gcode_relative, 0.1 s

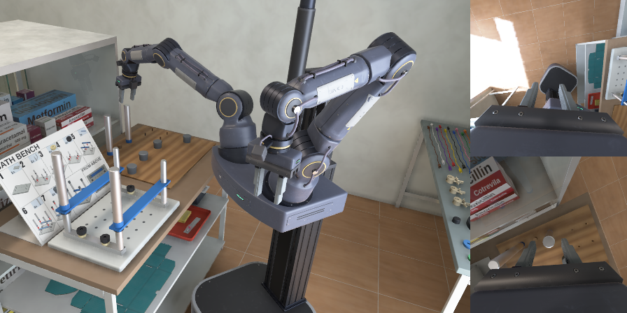R 279 -823 960, 8 -22 -97, -94 -34 0, 52. L 296 338 1139, 0 0 -100, 43 -90 0, 42. Base. Camera 765 898 1618, -48 -74 -47, -86 51 8

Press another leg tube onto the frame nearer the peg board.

T1 G91 G1 X-0.1 Y-0.1 Z-11.7
